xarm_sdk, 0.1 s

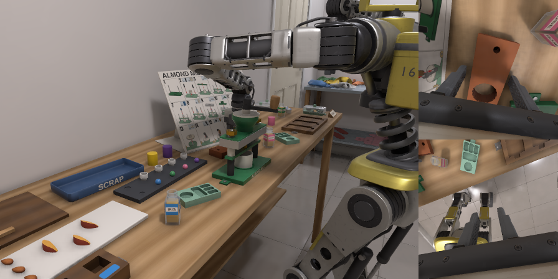R 282 -145 1091, 0 0 -100, 24 -97 0, 34. L 427 136 838, 0 0 -100, -99 -15 0, 78. Base. Camera -354 849 1193, 76 -57 -31, -59 -80 0
right.set_servo_cartesian([281.9, -145.5, 1090.6, 180.0, -0.1, 13.7])
right.set_gripper_position(261)
left.set_servo_cartesian([427.1, 136.3, 838.2, -179.9, 0.2, -81.1])
left.set_gripper_position(601)
base.move(0.0, 0.0, 0.0)

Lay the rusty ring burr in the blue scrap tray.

right.set_servo_cartesian([281.9, -145.7, 1090.6, 180.0, -0.1, 13.7])
left.set_servo_cartesian([427.2, 136.4, 838.5, -179.8, 0.2, -81.2])
left.set_gripper_position(291)
